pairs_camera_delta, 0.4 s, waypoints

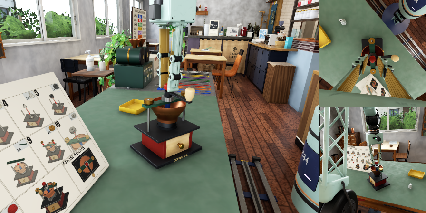R 27 -75 650, -2 94 33, 46 31 -83, 38. Camera 380, 2 -94 -34

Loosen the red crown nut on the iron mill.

position x=+0 y=+0 z=+0 rotation rx=+0.0 ry=+0.1 rz=+0.1 grip=-38
